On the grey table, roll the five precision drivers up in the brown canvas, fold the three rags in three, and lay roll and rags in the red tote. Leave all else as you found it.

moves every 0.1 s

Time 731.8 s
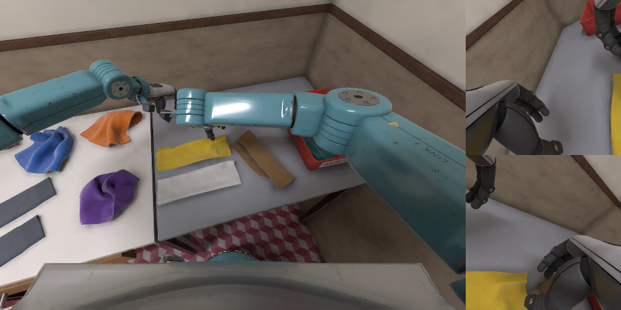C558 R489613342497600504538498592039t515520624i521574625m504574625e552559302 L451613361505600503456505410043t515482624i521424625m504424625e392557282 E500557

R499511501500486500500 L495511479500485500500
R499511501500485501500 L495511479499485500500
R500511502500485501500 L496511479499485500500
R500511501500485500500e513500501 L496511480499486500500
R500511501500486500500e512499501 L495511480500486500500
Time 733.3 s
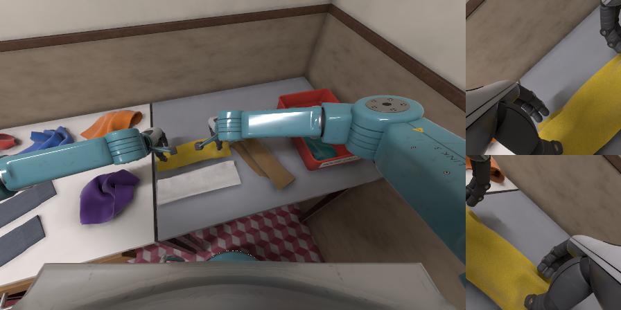C558 R488629344494600502470496595039t515520624i521574625m504574625e567562301 L444629332503600505524504403043t515482624i521424625m504424625e386568269 E500557

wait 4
L501500501
hold
hold
hold
R500502499500500499500 L500503499
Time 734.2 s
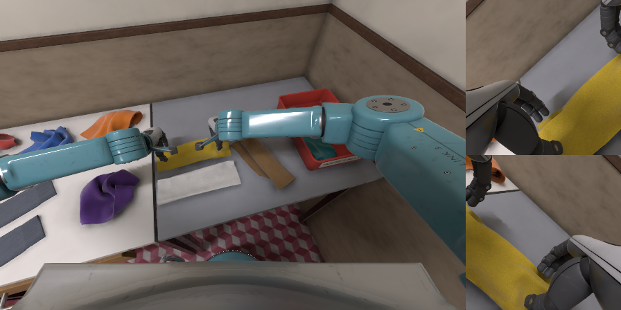C558 R488629344494600502470496595039t515520624i521574625m504574625e567562301 L445628333503600505524504403043t515482624i521424625m504424625e386568269 E500557

R500505498 L501505498
R500508497500501499500 L501508497499500501500
R500509496 L501509497
R500511496499500499500 L501511497499499501500
R501512497 L502512497
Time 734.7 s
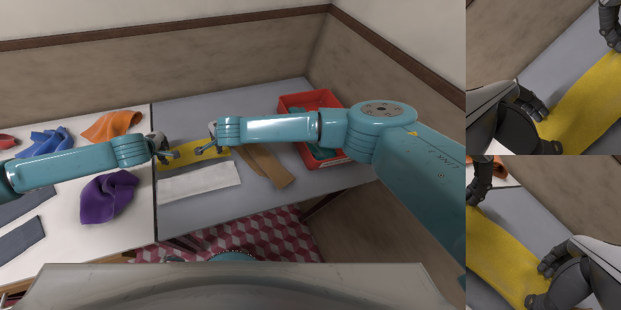C558 R488633342496600502471497596039t515520624i521574625m504574625e566564301 L445633331502600503525503403043t515482624i521424625m504424625e388570269 E500557

R501512499 L501512498
R500511499 L500511499
R499509499 L500509500
R500506500 L500506500
R500505500 L500505499
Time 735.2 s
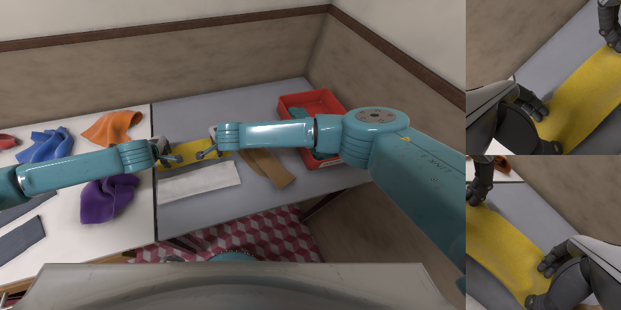C558 R488637342496600502470497595040t514519624i521574625m504574625e565567300 L445637331502600504525503403044t514482624i521424625m504424625e389573269 E500557

Lt501501500
Rt501503500i500499500m500499500 Lt501497500i500502500m500501500
Rt501508499i500496500m500498500 L500505500t501493499i500505499m500502499
Rt502513498i500493499m500496499 Lt501488498i500507499m500504499
Rt501513498i500492499m500496499 Lt502487498i500508499
Rt501512497i500492498m500495499 Lt501488498i500508499m500504500
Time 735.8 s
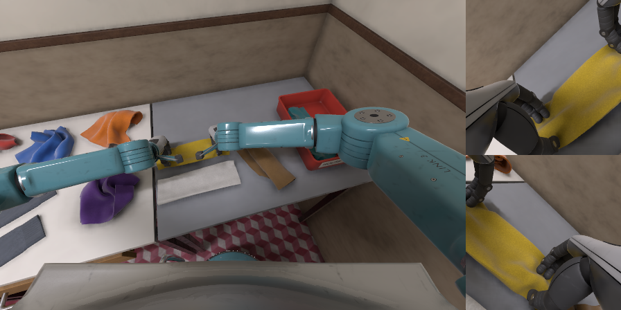C558 R488637342496600502470497595025t516529623i521569625m504570624e565567300 L445637331502600504525503403030t515473623i521429625m504427624e389573269 E500557

Rt500506499i500495499m500497500 Lt501492499i500507499m500504500
R501504500t500500501i500499500 Lt500498500i500503499
Rt500496502m500500501e498498502 Lt500502501i500501500m500502501
Rt499496501i500502501 Lt499504501i500499501
Rt499496501m500500501 Lt499504501i500499501
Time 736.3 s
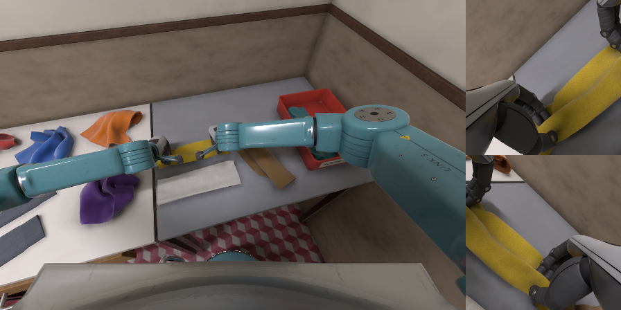C558 R488637342496600502470497595018t516533623i521564624m504567624e565566300 L445637331502600504525504403020t516467622i521434624m504431624e389573269 E500557

Ri500502501m500500501 Lt500504501i500498501m500500501
Rt500495501i500503501m500501501 Lt500505501i500497501m500499501
Rt500493501i500504501m500502501 L499504500t500507501i500495501m500498501
Rt500493501i500504501m500503501 Lt500507501m500497501
Rt500493501i500505501 Lt500507501i500495501
Rt499494501m500503501 Lt500506501i500495500m500497501
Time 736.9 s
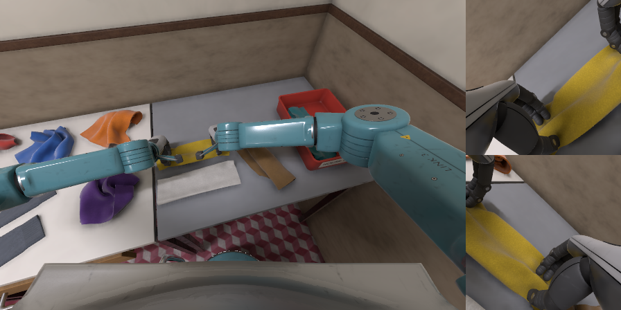C558 R488637342496600502470497595025t516528624i521567625m504568624e565566300 L445637331502600504525504403028t515474623i521431625m504431624e389573269 E500557

Rt499497501i500502501m500500501 Lt500503501i500499500m500500501
Rt500499501m500502501 Lt500499501i500501500m500500501
R501505500500501499500t500505499i500497499m500500501 Lt500493499i500506499m500501500
Rt501510498i500494499m500498500 Lt501488497i500508498m500503499
Rt501515497i500491498m500496499 Lt501485496i500510498m500504499
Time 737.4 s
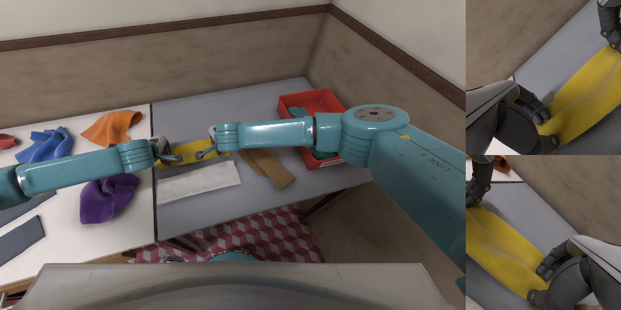C558 R488637342496600502471497596023t515529623i521566625m504568625e565566300 L445637331502600504525503403023t515470623i521434624m504431624e389573269 E500557

Rt501512497i500492498m500496499
R501504499t500508498i500494499m500497500 Lt500494499m500502500
Rt500504499 Li500504499m500502500
Rt500502500 Lt500497500m500502501
Rt500504499i500496499m500498500 Li500504499m500503500
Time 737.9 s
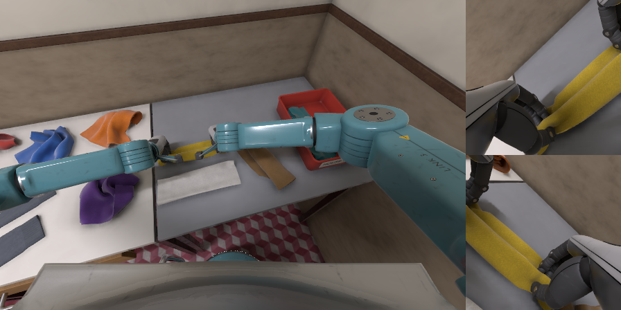C558 R488637342497600503471497596008t516538622i521560624m504564624e565566300 L445637331502600504525503403009t516461621i521440623m504436623e389573269 E500557

R500504500m500498500 L500503500t500496499i499504499
Rt500505499i499495499m500497500 Lt500495499i499504500m500503501
Rt500507498i499495499m500497500 Li500504499m500502500
Ri500495499 Lt500495498i500505499m500502500
R501504500t500508498i500495499m500497500 Lt500494498i500505499m500503500
Ri500494499
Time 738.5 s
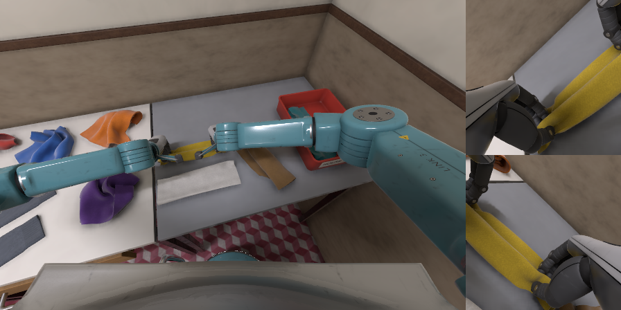C558 R488637342497600502471497596004t516540622i521558624m504560624e564566300 L445637332502600504525503403005t516460621i521442623m504439623e389573269 E500557

Rt501508497i500494498 Li500505499
R501504501t501509497i500493498m500497500 L499504500t500493498i500506499
Lm500502500
Rm500497499 Lt500492498m500502500
Rt500510497 Li500506498m500503500
Lt500491497
L499504500
Rt501511496i499493497 Lt500490497i499507498m500503499
hold
Rm500497499 Lm500503499
R501504501 Lm500504499
R501502501 L499502500
R501499501 L499499500t500489496i500508497
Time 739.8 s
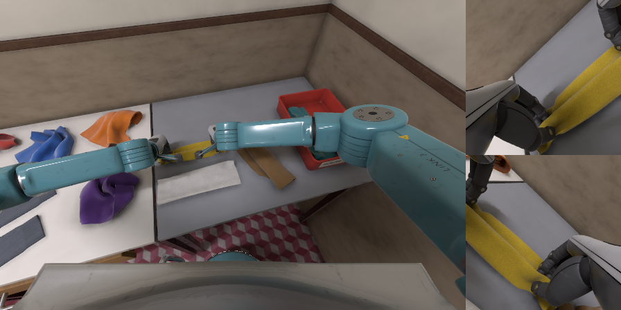C558 R488637343497600502471497596002t516540623i521557624m504557624e564566300 L445637332502600504525503403003t516460623i521443625m504441624e389572269 E500557

R501495501 L499495500
R501491501 L499491500
R501488500 L500488500
R500488500 L500489500
R500491500 L500491500e498493502
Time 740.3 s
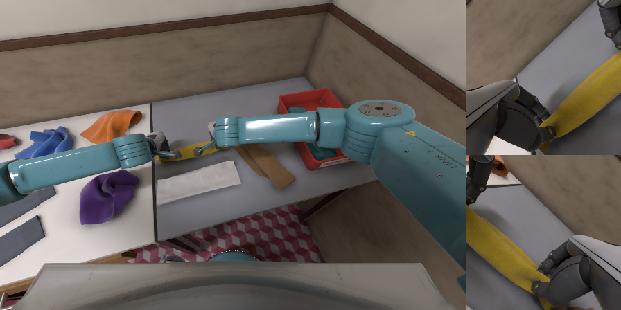C558 R488632342497600502471497596002t516541623i521557624m504557624e566564301 L445632331502600503525503403002t516460623i521444625m504442624e388571269 E500557

R500494501 L500493500
R500496500 L500496500
R500499500
hold
hold
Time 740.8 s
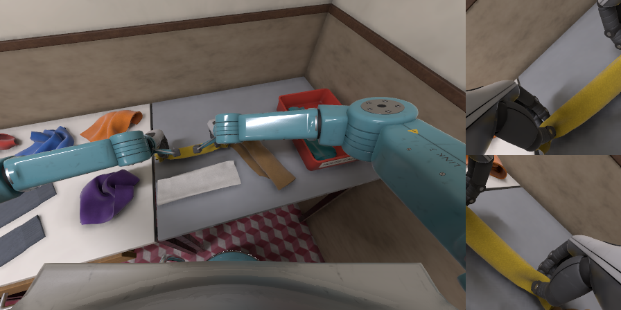C558 R488630343497600502471497596002t516541623i521557624m504557624e566563301 L445630332502600503525503403002t516460623i521444625m504442624e387569270 E500557

R501497500 L500497501500501500500
R501493500500501500500 L500493502
R501487500500502500500 L500487503500502500500
R502482500500503500500 L500482504500503500500
R502479501500503500500 L500480506500504500500
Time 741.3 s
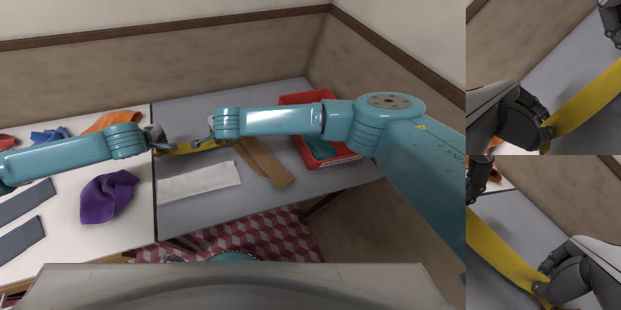C558 R489625343497600502474497596002t516541623i521557624m504557624e567561302 L445625333502600503522503403002t516460623i521444625m504442624e387567270 E500557

R502479501500504500500e502487504 L500479507500504500500
R502480501500504500500e501487504 L501480507500504500500
R502482501500505500500e500489503 L501481507500504500500
R502484501500505500500 L501484508500505500500
R502486500499505500500 L501486509500505500500t500489496
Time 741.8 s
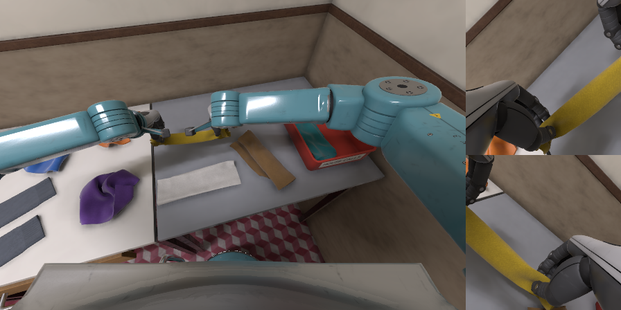C558 R490615343497600503481497598002t516541623i521557624m504557624e567555303 L446615337502600503514503401002t516460623i521444625m504442624e385562272 E500557

R502489500499505500500 L501489509500505500500
R502490501500506500500 L501490510500506500500
R502491501500506500500 L501491510500506500500m500503499
R502492500500506500500 L501491511500506500500
R503492500500506499500 L502492511500506500500
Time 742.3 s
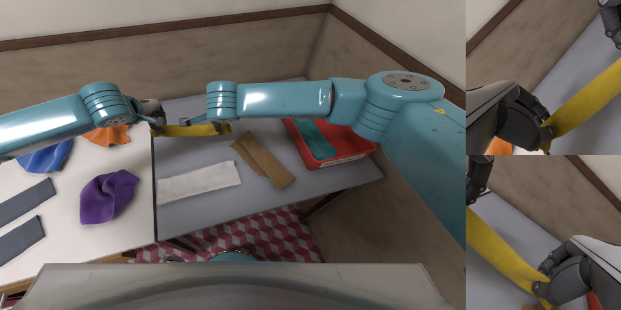C558 R491610343497600502492498600002t516541623i521557624m504557624e567553304 L446610342502600503504503400002t517460623i521443625m504442624e386560273 E500557

R503492501500507499500 L502492511500507500500
R502492501500507500500 L502492511500507500500
R502492501500507500500 L502492512500507500500
R502492501500507500500 L503492513500507500500e502492506
R502493501500508500500 L503493513500508500500
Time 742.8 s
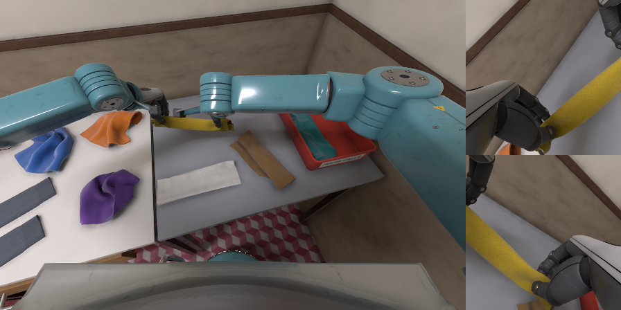C558 R492605344497600503506498600002t515541622i521557624m504557624e564551304 L448605349503600502489502401002t517460623i521443625m504442624e387557276 E500557

R502494501500508500500 L503493513500508500500
R502494501500508500500 L503493514500508500500
R502494501500509500500 L504494515500508500500
R501494501500509500500 L504495515501509500500
R501495501500509500500 L504494515501509500500
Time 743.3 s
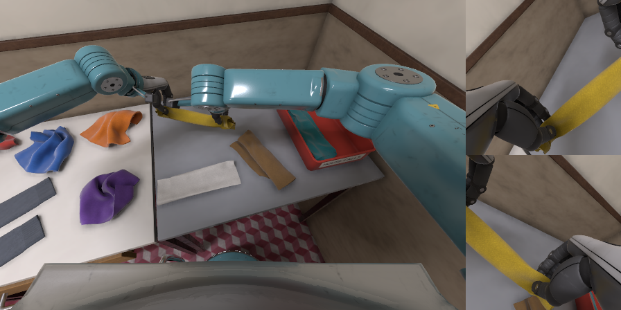C558 R493602344497600503522498598002t515541622i521557624m504557624e561550304 L450602356503600502474503404002t517460623i521443625m504442624e390555280 E500557

R501495502500509499500e491495500 L504494515500509499500
R501496502500509499500e490495500 L505496516500509499500
R500496502500510500500 L506496516500510500500
R500496501500510500500 L506496516500510500500
R500497502500510500500 L506497517500510500500
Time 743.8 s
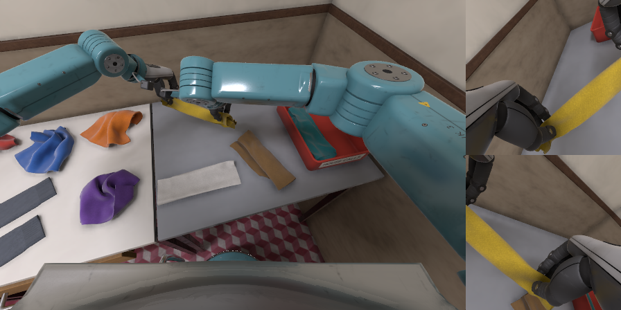C558 R493600345498600503539498592002t515541622i521557624m504557624e556549304 L453600365504600501457502410002t517460623i521443625m504442624e395554285 E500557

R500498502500511500500 L507498517501511500500
R499498502500511500500 L508498517501511500500
R499498502500511500500 L508498517500511500500
R499499502500510500500 L507499516500510500500
R499500502500508500500 L506500512500507500500
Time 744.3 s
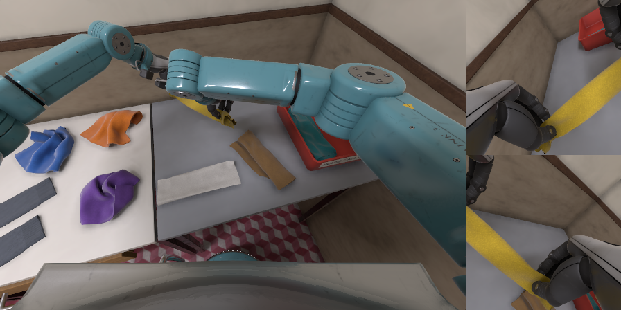C558 R493599347499600503556498583002t515541622i521557624m504557624e550550303 L457599374504600500440502420002t517460623i521443625m504442624e404554292 E500557

R500500502500505499500 L504500508501505500500
hold
R500500500
hold
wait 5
B500500499
